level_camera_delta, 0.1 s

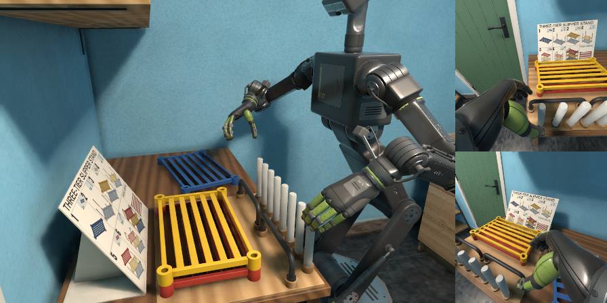R 49 341 1127, 12 83 -55, -92 -11 -37, 79, tips 15 -1 124, 21 93 126, 4 92 125, -13 93 122, -27 91 108. L 216 396 666, -26 85 45, 87 0 50, 76, tips 15 -1 125, 21 -92 126, 4 -92 125, -12 -93 122, -27 -91 109. Base. Camera 591, -1 34 94, 100 2 0

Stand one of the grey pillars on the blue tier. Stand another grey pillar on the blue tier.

R523534485505485495497t500501500i500501500m500500499r500500500l499503498 L500500500500500500501t500500500i500500500m500500500r500500500l499497499 B500500500
